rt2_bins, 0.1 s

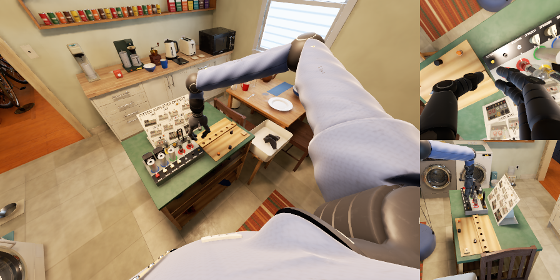R 751 -130 1043, 0 0 -100, 16 99 0, 24, tips 0 -24 176, 15 23 178, -15 22 178. Base. Head -17 49. Camera 149 -14 1716, 62 -20 -76, -29 -96 1

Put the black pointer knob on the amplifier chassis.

0 137 108 124 128 128 113 215 128 128 128 128 128 128 128 128 128 128 128 128 128 128
